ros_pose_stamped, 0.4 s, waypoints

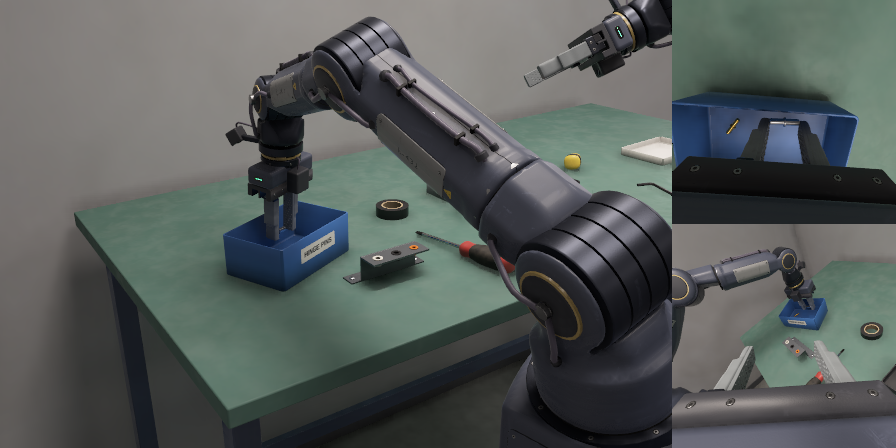R 382 -198 297, 52 76 -40, 68 -65 -34, 72. L 675 80 50, 10 -1 -99, 22 -97 3, 34. Camera -208 749 510, 69 -62 -38, -68 -74 -3
right_pose: {position: {x: 0.3816, y: -0.1977, z: 0.2967}, orientation: {x: -0.801, y: -0.243, z: -0.425, w: 0.343}}
right_gripper: {position: 0.0716}
left_pose: {position: {x: 0.6749, y: 0.0798, z: 0.0497}, orientation: {x: 0.992, y: 0.114, z: 0.051, w: 0.011}}
left_gripper: {position: 0.0344}

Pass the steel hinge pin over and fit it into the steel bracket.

right_pose: {position: {x: 0.4493, y: -0.1293, z: 0.2409}, orientation: {x: -0.700, y: -0.434, z: -0.449, w: 0.348}}
right_gripper: {position: 0.0192}
left_pose: {position: {x: 0.6214, y: 0.0706, z: 0.1067}, orientation: {x: 0.978, y: 0.053, z: 0.058, w: 0.194}}
left_gripper: {position: 0.0274}
